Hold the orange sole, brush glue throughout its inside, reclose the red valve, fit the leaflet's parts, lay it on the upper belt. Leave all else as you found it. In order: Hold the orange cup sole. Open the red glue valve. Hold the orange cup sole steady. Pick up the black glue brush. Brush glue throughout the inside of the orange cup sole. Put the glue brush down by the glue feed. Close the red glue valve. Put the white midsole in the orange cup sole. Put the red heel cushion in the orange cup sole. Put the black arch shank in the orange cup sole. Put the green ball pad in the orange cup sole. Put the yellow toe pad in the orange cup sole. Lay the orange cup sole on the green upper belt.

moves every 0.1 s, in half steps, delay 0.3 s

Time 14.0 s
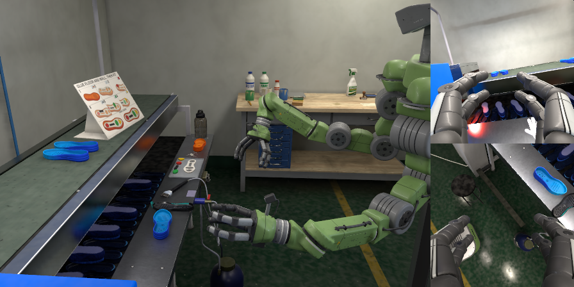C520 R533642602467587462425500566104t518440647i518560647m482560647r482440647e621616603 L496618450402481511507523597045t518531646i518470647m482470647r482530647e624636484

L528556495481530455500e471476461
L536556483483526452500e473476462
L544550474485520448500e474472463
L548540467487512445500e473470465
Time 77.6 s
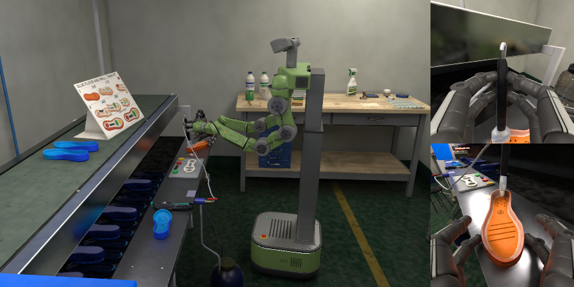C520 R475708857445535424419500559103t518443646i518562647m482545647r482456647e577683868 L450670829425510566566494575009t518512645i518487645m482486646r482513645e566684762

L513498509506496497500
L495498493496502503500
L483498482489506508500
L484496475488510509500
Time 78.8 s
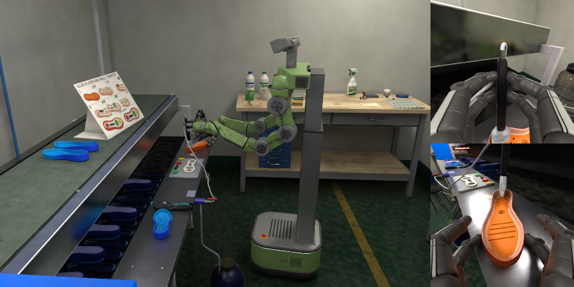C520 R475708857445535424419500559103t518443646i518562647m482544647r482457647e577683868 L451670829427511567567494574009t518512645i518487645m482486646r482513645e567684762

hold
hold
L507498488502508496500
L514500478505516496500
L522500485511514492500
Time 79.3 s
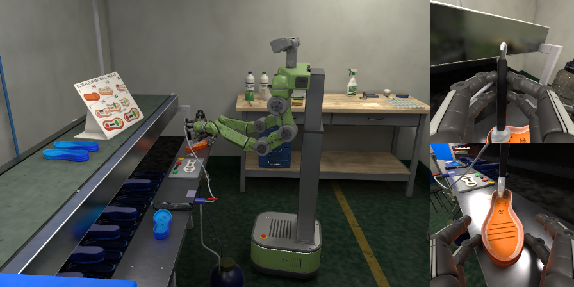C520 R475708857445535424419500559103t518443646i518562647m482544647r482457647e577683868 L452670830427512567567495574009t518512645i518487645m482486646r482513645e567684762

L529502502515506490500
L531502519513502489500
L530500528512502491500
L528500531508502493500
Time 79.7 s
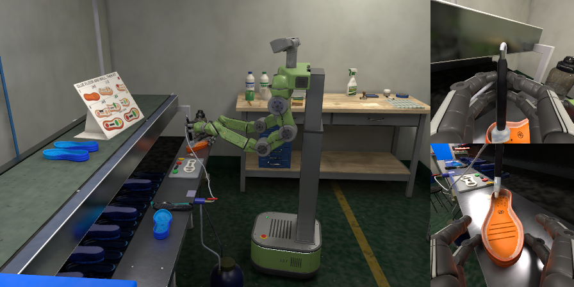C520 R475708857445535424419500559103t518443646i518562647m482544647r482457647e577683868 L454670827433511573572490568009t518512645i518487645m482486646r482513646e568685761

L523500529507500495500
L507498504501500498500
Rm500498500 L489498478496500503500
Rm500497500 L479496463492500507500
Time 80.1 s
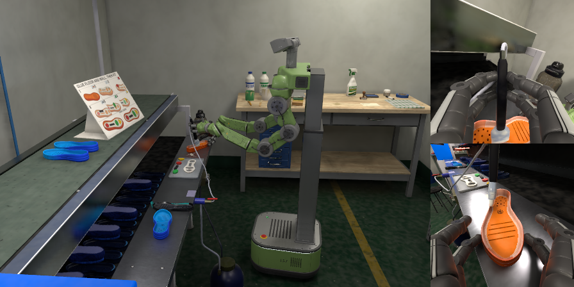C520 R475708857445535424419500559103t518443646i518562647m482544647r482457647e577683868 L460671833434510575572479566009t518512645i518487645m482486646r482513646e572685760

L477498463489500508500
L477494471485498510500
L480496482485498510500
L497498496496500503500
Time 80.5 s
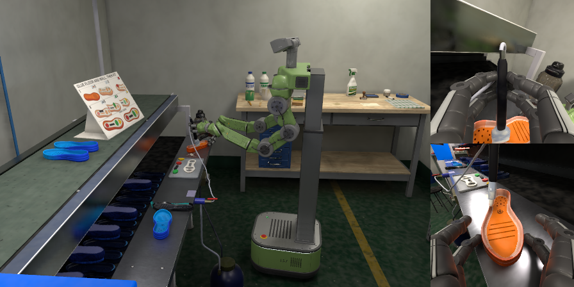C520 R475708857445535424419500559103t518443646i518562647m482544647r482457647e577683868 L459671830434510574572481567009t518512645i518487645m482486646r482513646e571685760

L518500505508500493500
L529500518513500489500
L530500528512502491500
L529500534511502492500
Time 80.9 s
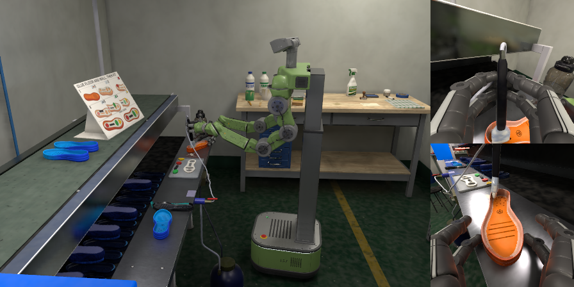C520 R475708857445535424419500559103t518443646i518562647m482544647r482457647e577683868 L455670827433512573573490568009t518512645i518487645m482486646r482513646e569685760

L525498534508502493500
L509484530505500496500
L489468519
L466462495498496504500
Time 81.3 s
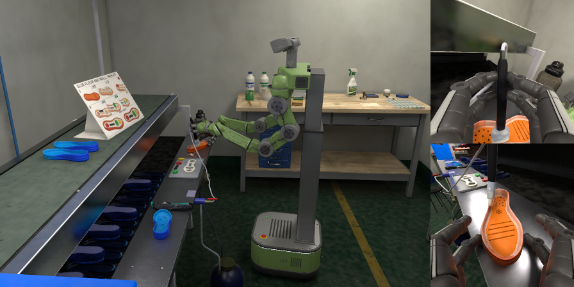C520 R475708857445535424419500559103t518443646i518562647m482543647r482457647e577683868 L461671832434510575572479566009t518512645i518487645m482486646r482513646e572685760

L451464469493492508500
L450474462491488509500
L459480466492490507500
L477490479495494504500
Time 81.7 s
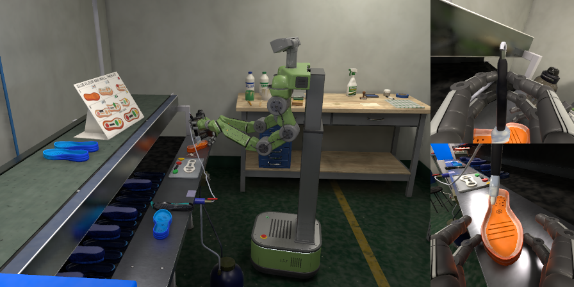C520 R475708857445535424419500559103t518443646i518562647m482543647r482457647e577683868 L459666836433509574571477567009t518512645i518487645m482486646r482513645e569683762

hold
hold
hold
hold
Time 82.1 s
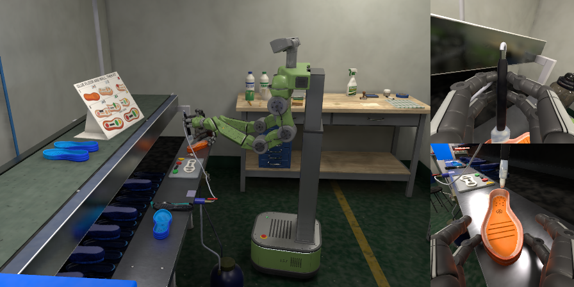C520 R475708857445535424419500559103t518443646i518562647m482543647r482457647e577683868 L450662829429510569568484572009t518512645i518487645m482486646r482513646e564681763

hold
Rm500503500r500497500
hold
Rm500503500r500497500
Rm500504500r500496500
hold
Rm500504500r500496500
Rm500504500r500496500
hold
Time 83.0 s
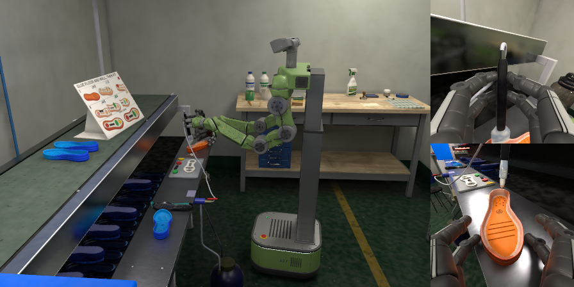C520 R475708857445535424419500559103t518443646i518562647m482547647r482453647e577683868 L450662829428510569568485572009t518512645i518487645m482486646r482513646e564681762

Rm500503500
hold
Rr500499500
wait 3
R501498498
R502498496
hold
R501498498
hold
hold
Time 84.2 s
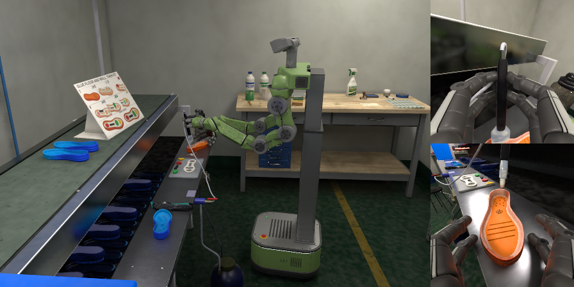C520 R475708857445535424419500559103t518443646i518562647m482553647r482448647e577683868 L450662829428510569568485572009t518512645i518487645m482486646r482513646e564681762

R498500492
R493500483
R491498479
R492498482
R495498488
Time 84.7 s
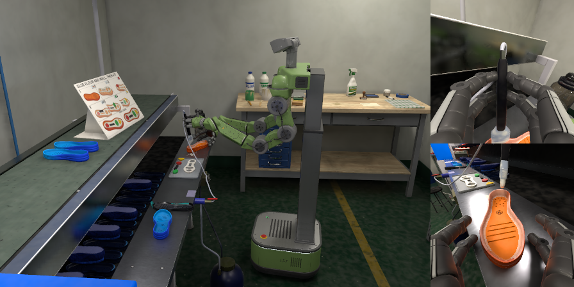C520 R474708856445534424419500559103t518443646i518562647m482553647r482448647e577683868 L450662829428510569568485572009t518512645i518487645m482486646r482513646e564681762

hold
hold
hold
Rm500496500r500504500
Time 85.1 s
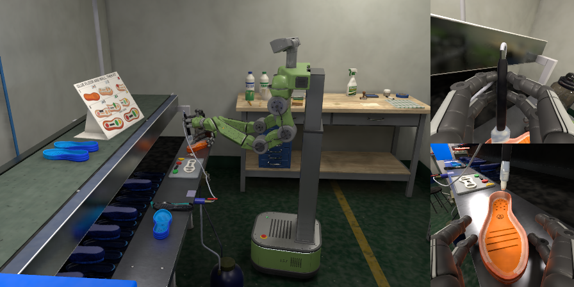C520 R472708853445535424419500559103t518443646i518562647m482553647r482448647e576683867 L450662829428510569568485572009t518512645i518487645m482486646r482513646e564681762

hold
hold
Rm500496500r500504500
hold
Rr500504500
Rm500497500
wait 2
L509516512504502502500
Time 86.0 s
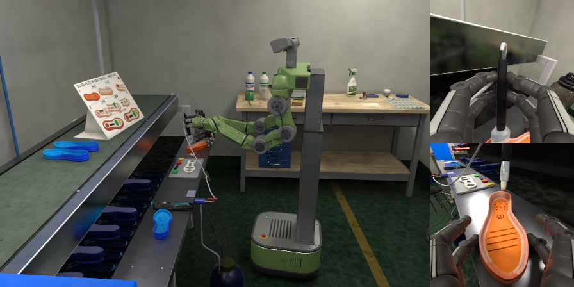C520 R472708853445535424419500559103t518443646i518562647m482549647r482452647e577683867 L450662829428510569568485572009t518512645i518487645m482486646r482513646e564681762

Rm500497500 L515534522507506504500
L507542520
L493532512
L483518498494502506500
L482506488489502508500
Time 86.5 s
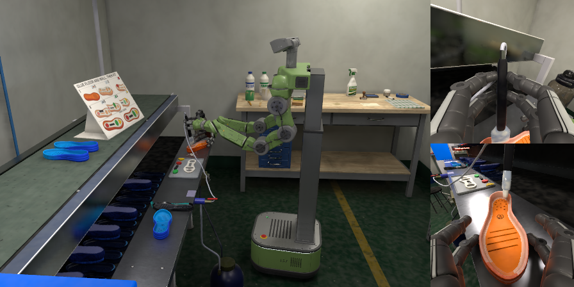C520 R472708853445535424419500559103t518443646i518562647m482549647r482453647e577683867 L452667832430507571569483570009t518512645i518487645m482486646r482513646e565683762

L490498497496500503500
L502500513506500497500
L499498506502500501500
L490496493493500505500
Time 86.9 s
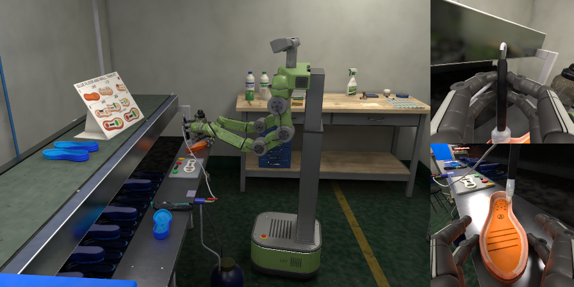C520 R472708853445535424419500559103t518443646i518562647m482548647r482453647e577683867 L448670832430507572571489570009t518512645i518487645m482486646r482513646e563684763

L496496498499498502500
L509496512510498494500
L519480508
L521460491504498497500
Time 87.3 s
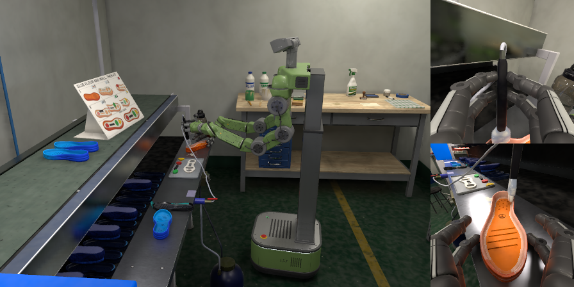C520 R472708853445535424419500559103t518443646i518562647m482548647r482453647e577683867 L447670832430508571571489570009t518512645i518487645m482486646r482513646e562684763

L518456471496490498500
L513464459495484497500
Rr500503500 L507478470495488497500
L502490488498494499500
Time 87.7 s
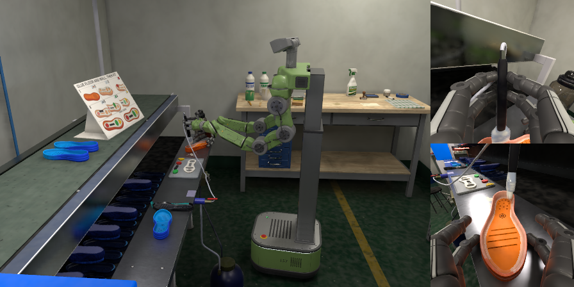C520 R472708853445535424419500559103t518443646i518562647m482548647r482453647e577683867 L450665832429507570569484571009t518512645i518487645m482486646r482513646e564683763

L501498498
hold
hold
L498508512502512501500
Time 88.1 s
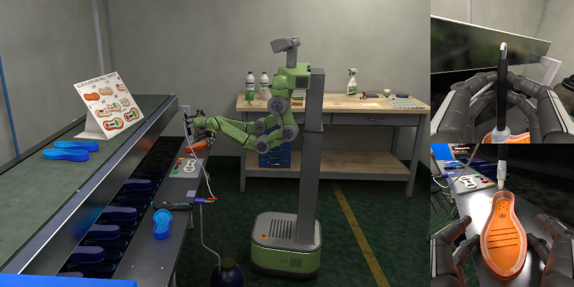C520 R472708853445535424419500559103t518443646i518562647m482548647r482454647e577683867 L451662827424510565563485576009t518512645i518487645m482486646r482513646e567681762

L493518526503522504500
L493530526504524505500
L494536519503518504500
L488530514501512503500
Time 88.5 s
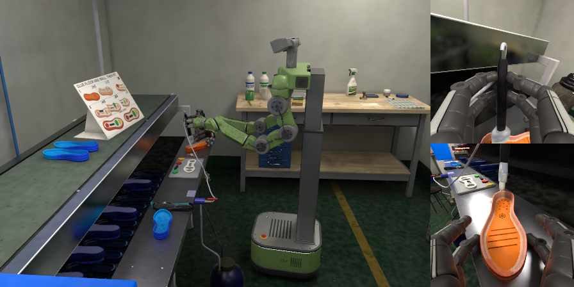C520 R472708853445535424419500559103t518443646i518562647m482548647r482454647e577683867 L451663829428509569567484573009t518512645i518487645m482486646r482513646e566681762

L482518508498504504500
L483508498494500506500
L489500492493500505500
L496498500497500501500
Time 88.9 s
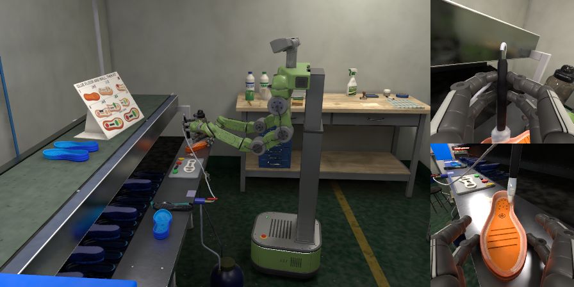C520 R472708853445535424419500559103t518443646i518562647m482548647r482454647e577683867 L448670834436506576575485564009t518512645i518487645m482486646r482513646e561684763

L503498511504500497500
L501498507502500501500
L493498496496500503500
Rr500502500 L494498499499500502500
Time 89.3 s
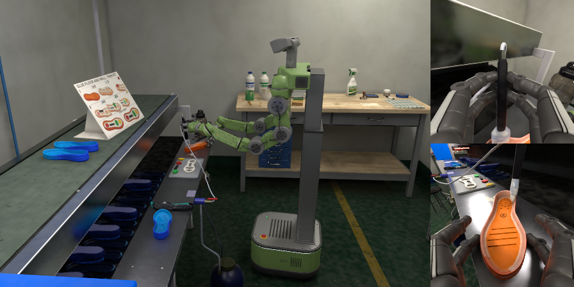C520 R472708853445535424419500559103t518443646i518562647m482548647r482454647e577683867 L446670834436508576575489565009t518512645i518487645m482486646r482513645e558683764

Rr500503500 L500498509504500497500
L499498506503500499500
L494496499498500504500
L503496499502500501500
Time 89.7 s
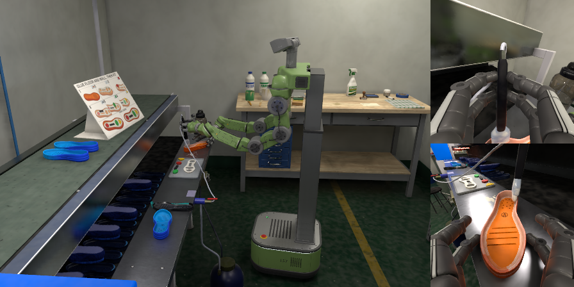C520 R472708853445535424419500559103t518443646i518562647m482548647r482455647e577683867 L445670834436507576575489565009t518512645i518487645m482486646r482513645e557683764

L515492506507500495500
L521474500507498495500
L518458487502496496500
L516458470496490498500
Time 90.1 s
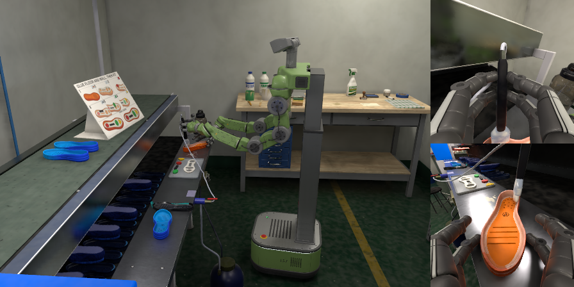C520 R472708853445535424419500559103t518443646i518562647m482548647r482456647e577683867 L445670835436507576575487565009t518512645i518487645m482486646r482513645e557683764

L515468460495484497500
L512484470496488498500
L505492487498494499500
hold
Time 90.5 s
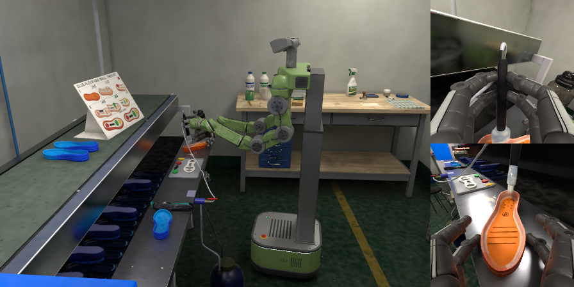C520 R472708853445535424419500559103t518443646i518562647m482548647r482456647e577683867 L448663831432508573571485568009t518512645i518487645m482486646r482513646e560682763

hold
hold
hold
L501506503497512501500
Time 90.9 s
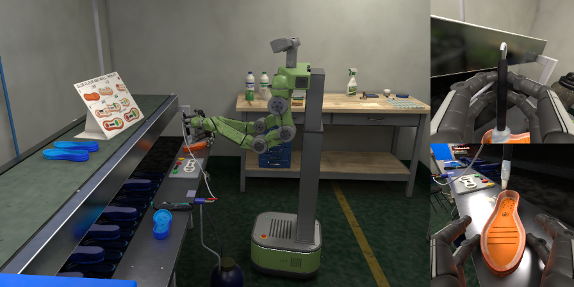C520 R472708853445535424419500559103t518443646i518562647m482548647r482456647e577683867 L449662829429510570568485572009t518512645i518487645m482486646r482513646e563681763

L497514505494524503500
L495526504493528505500
L496532503494524503500
L504530493497516501500
L515520485
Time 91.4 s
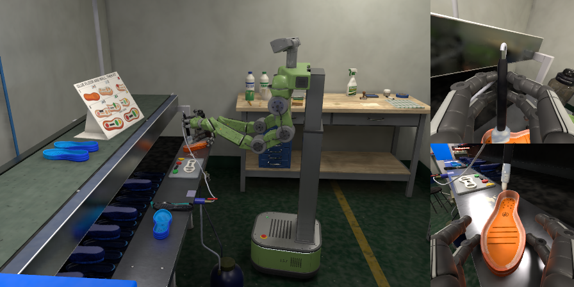C520 R472708853445535424419500559103t518443646i518562647m482548647r482456647e577683867 L449664829435511575574487566009t518512645i518487645m482486646r482513646e560681763

L527512492507502492500
L531506506511500488500
L532500520511500488500
L531500526508502493500
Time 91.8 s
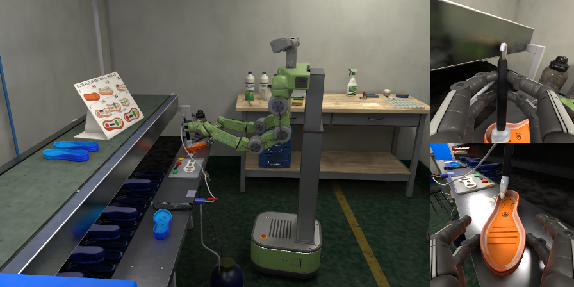C520 R472708853445535424419500559103t518443646i518562647m482548647r482456647e577683867 L449670829444512582581490557009t518512645i518487645m482486646r482513646e558682761

Rm500498500 L520500518505502496500
Rm500497500 L506500501
L489498483496500503500
L479498472494500506500
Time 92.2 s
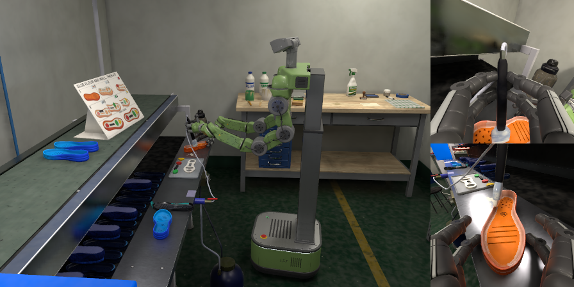C520 R472708853445535424419500559103t518443646i518562647m482547647r482456647e577683867 L456671832445510583581480556009t518512645i518487645m482486646r482513646e562683761

L474496472490500510500
L479494480489500512500
L499496493496498503500
L520500509507500490500
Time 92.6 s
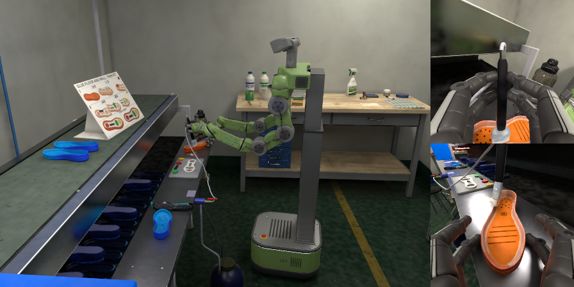C520 R472708853445535424419500559103t518443646i518562647m482547647r482456647e576683867 L454671830445511583581482556009t518512645i518487645m482486646r482513646e561683761

L531500522511500488500
L531500526508500493500
L522500519
L507500504
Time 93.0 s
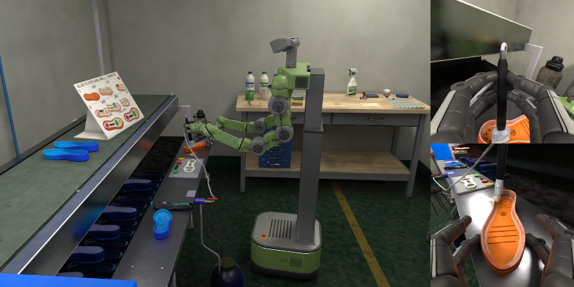C520 R472708853445535424419500559103t518443646i518562647m482547647r482456647e577683867 L453671828445511583581484557009t518512645i518487645m482486646r482513646e561683761

L491496484497500501500
L480496471495500504500
L476496469491500509500
L480498478490500510500
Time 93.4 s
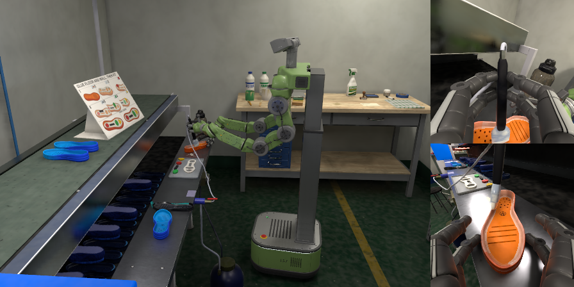C520 R472708853445535424419500559103t518443646i518562647m482546647r482456647e576683867 L457671832445510583580480556009t518512645i518487645m482486646r482513646e564684761

L498498492496500503500
L517500507506500494500
L530498521509500491500
L532500529507500490500
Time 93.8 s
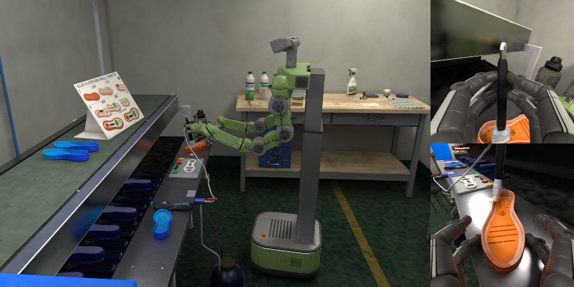C520 R472708853445535424419500559103t518443646i518562647m482546647r482456647e577683867 L452670827444511582581487557009t518512645i518487645m482486646r482513646e560683760

L523496533506502494500
L510490533505502496500
Rm500498500 L499476522
L497462510
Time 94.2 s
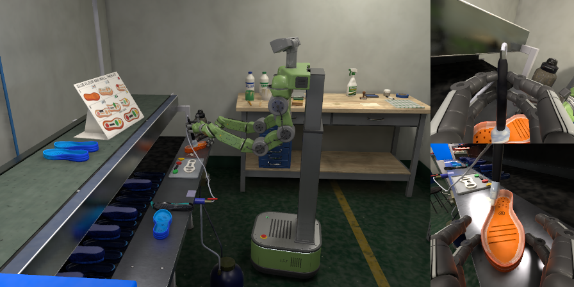C520 R472708853445535424419500559103t518443646i518562647m482546647r482456647e577683867 L457671830445511583580480556009t518512645i518487645m482486646r482513646e564684761

Rm500497500 L497470501
hold
hold
hold
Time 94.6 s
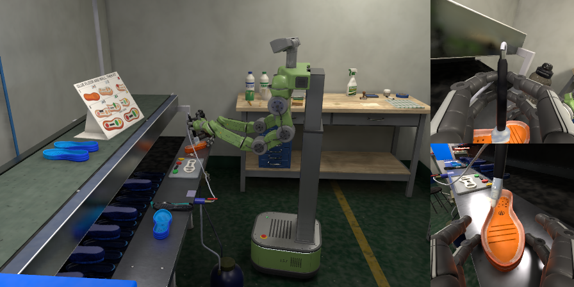C520 R472708853445535424419500559103t518443646i518562647m482546647r482456647e576683867 L457667835446510583580477555009t518512645i518487645m482486646r482513646e562682762

hold
L492496486504496514500
L482496474505492523500
L482510470505492525500
L486522476505494521500
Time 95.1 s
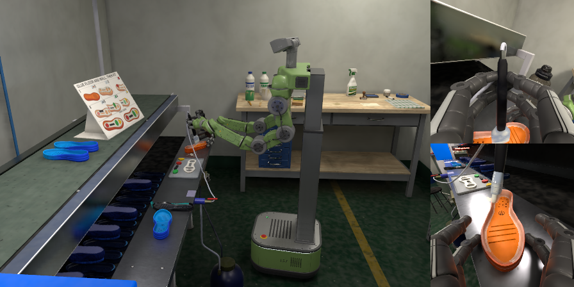C520 R472708853445535424419500559103t518443646i518562647m482545647r482456647e577683867 L457665835445509583580478555009t518512645i518487645m482486646r482513646e562682762

L488524493502496513500
L487516507502498505500
L486506501
L486502488500502500500
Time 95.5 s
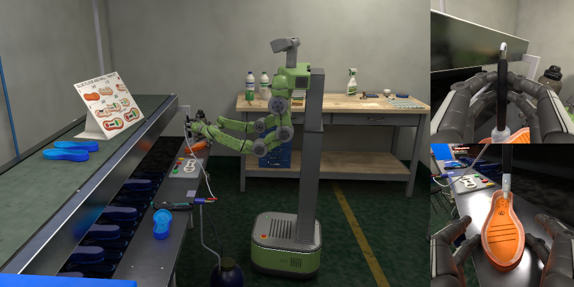C520 R472708853445535424419500559103t518443646i518562647m482545647r482456647e577683867 L453668830441498581580489559009t518512645i518487645m482486646r482513646e563686761

L485496481
L490498485500504500500
L502500501
L512498516502502501500
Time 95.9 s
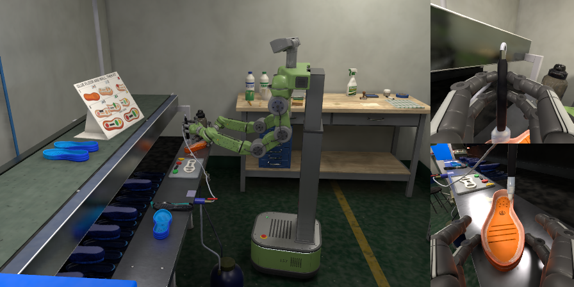C520 R472708853445535424419500559103t518443646i518562647m482545647r482456647e577683867 L449669829441497581581490558009t518512645i518487645m482486646r482513646e560686761

L511498517502502501500
hold
L493498492500504500500
Rr500503500 L486498483
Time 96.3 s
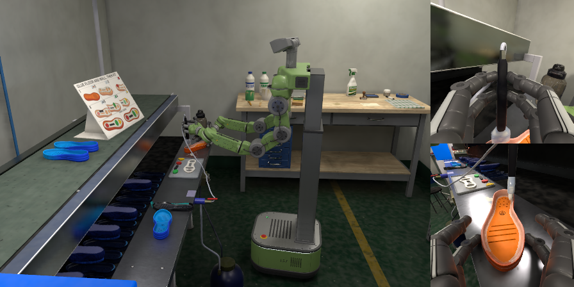C520 R472708853445535424419500559103t518443646i518562647m482545647r482456647e577683867 L450669830443496582582490557009t518512645i518487645m482486646r482513646e559686761

hold
L499498502501502503500
L508500514502504501500
L515496519500504500500
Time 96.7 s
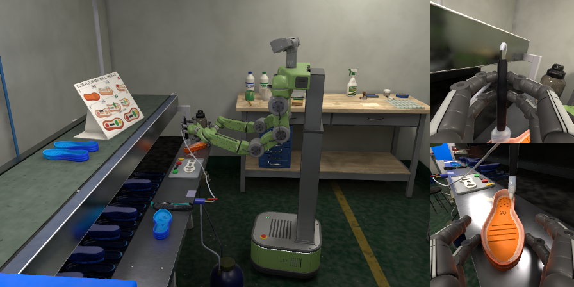C520 R472708853445535424419500559103t518443646i518562647m482545647r482456647e577683867 L448669829444496583583489555009t518512645i518487645m482486646r482513646e557686761

L522484510
L525470495500498500500
L511466481495486493500
L492468473491472484500
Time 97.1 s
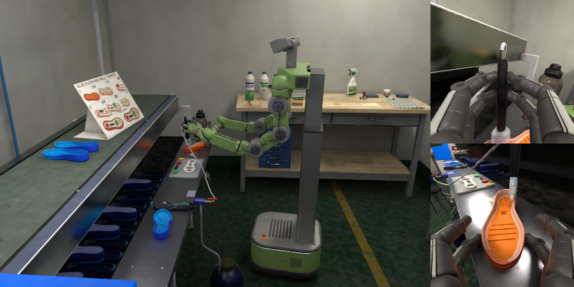C520 R472708853445535424419500559103t518443646i518562647m482545647r482457647e577683867 L449669832446496584584490553009t518512645i518487645m482486646r482513646e557686762

L485474478491468484500
L486484483493472487500
L493494492495484493500
hold
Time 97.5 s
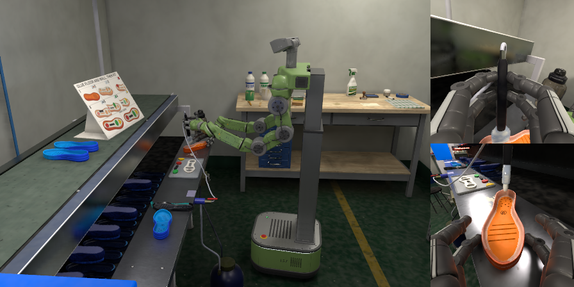C520 R472708853445535424419500559103t518443646i518562647m482545647r482457647e577683867 L450663828436504577576486564009t518512645i518487645m482486646r482513646e561684761

hold
L501498498
Rt500496500
hold
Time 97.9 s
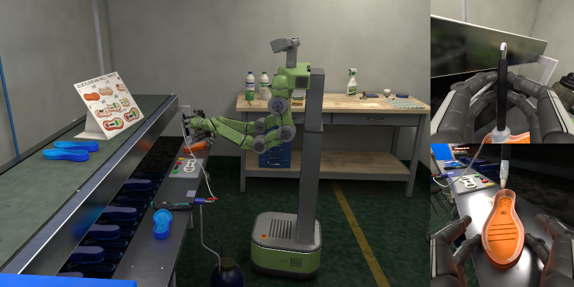C520 R472708853445535424419500559103t518443646i518562647m482545647r482457647e577683867 L448662826429509570568485571009t518512645i518487645m482486646r482513646e563681762

hold
Rt500496500
hold
Rt500497500
hold
Rm500493500r500505500
Rm500489499r500508499
Rr500510499
Rm500489499r500511499
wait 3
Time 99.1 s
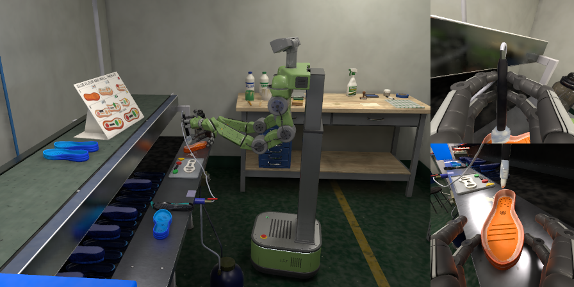C520 R472708853445535424419500559111t518435646i518562647m482543646r482458647e577683867 L448662826429509570568485571009t518512645i518487645m482486646r482513646e563681762

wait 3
L518502517506502494500
L536506533510504490500
L551510548514506487500
L558510557516508488500
L562512561517508486500
L559514559515508485500
